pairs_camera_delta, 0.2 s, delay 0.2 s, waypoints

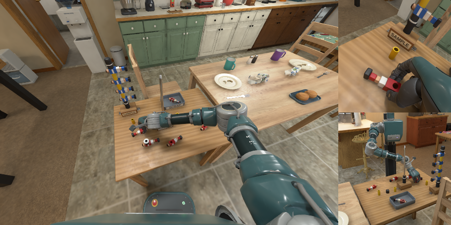R -168 112 720, -18 70 69, -49 -67 55, 19, tips 15 30 124, 24 64 125, 7 64 125, -10 40 64, -21 39 58. Base. Head 0 51. Camera 653, 0 -62 -78

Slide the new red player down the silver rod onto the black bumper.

position x=+0 y=-8 z=-11 grip=-15 thumb thumb_x=+1 thumb_y=+13 thumb_z=-4 index index_x=-1 index_y=-6 index_z=-2 middle middle_x=-1 middle_y=-7 middle_z=-3 ring ring_x=+0 ring_y=+0 ring_z=-5 little little_x=+1 little_y=+1 little_z=-4 | base forward=+0 left=+0 turn_left=+0.0 | head pan=-0.7 tilt=-0.1
